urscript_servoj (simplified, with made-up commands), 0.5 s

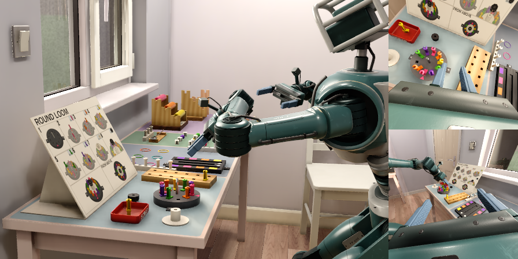R joints -20 42 46 136 -57 64 -57, 327 -253 989, 51 86 -7, 83 -47 28, 110. L joints 80 37 -80 122 -138 102 92, 494 144 873, 66 18 -73, 27 -96 1, 32. Torso joints 251. Base. Camera 20 1576 1259, 30 -93 -21, -95 -32 2
right: servoj([-0.3517, 0.7359, 0.8066, 2.3747, -0.9874, 1.1222, -0.9945])
right: rq_move(0)
left: servoj([1.4040, 0.6493, -1.3925, 2.1318, -2.4028, 1.7782, 1.6066])
left: rq_move(182)
set_torso([0.251])
set_base([0.000, 0.000, 0.0000])

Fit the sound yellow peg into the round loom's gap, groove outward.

right: servoj([-0.3489, 0.7403, 0.8088, 2.3749, -0.9853, 1.1207, -0.9894])
left: servoj([1.4821, 0.4764, -1.5638, 2.1163, -2.3767, 1.7393, 1.7555])
set_torso([0.249])
